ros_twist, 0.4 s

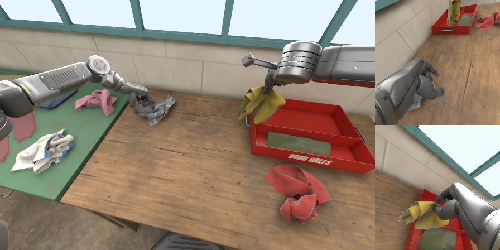R 567 -240 1048, 20 -8 -98, 92 -33 22, 0, tips 16 41 123, 18 56 124, 6 45 62, -10 43 56, -22 42 51. L 543 211 937, -28 -20 -94, -57 82 0, 21, tips 15 -22 124, 15 -72 125, 6 -44 74, -10 -40 66, -21 -39 59. Base. Head 4 46. Camera 94 6 1379, 66 5 -75, 7 -100 0

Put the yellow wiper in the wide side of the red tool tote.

right_twist: {linear: {x: 0.043, y: -0.162, z: 0.002}, angular: {x: -0.03, y: -0.08, z: 0.00}}
right_gripper: {position: 0.000}
right_thumb: {thumb_x: 0.000, thumb_y: 0.000, thumb_z: 0.000}
right_index: {index_x: 0.000, index_y: 0.000, index_z: 0.000}
right_middle: {middle_x: 0.000, middle_y: 0.000, middle_z: 0.000}
right_ring: {ring_x: 0.000, ring_y: 0.000, ring_z: 0.000}
right_little: {little_x: 0.000, little_y: 0.000, little_z: 0.000}
left_twist: {linear: {x: 0.000, y: -0.001, z: 0.000}, angular: {x: 0.00, y: 0.00, z: 0.00}}
left_gripper: {position: 0.021}
left_thumb: {thumb_x: 0.000, thumb_y: 0.000, thumb_z: 0.000}
left_index: {index_x: 0.000, index_y: 0.000, index_z: 0.000}
left_middle: {middle_x: 0.000, middle_y: 0.000, middle_z: 0.000}
left_ring: {ring_x: 0.000, ring_y: 0.000, ring_z: 0.000}
left_little: {little_x: 0.000, little_y: 0.000, little_z: 0.000}
cmd_vel: {linear: {x: 0.000, y: 0.000}, angular: {z: 0.000}}
head: {pan: 0.00, tilt: 0.00}
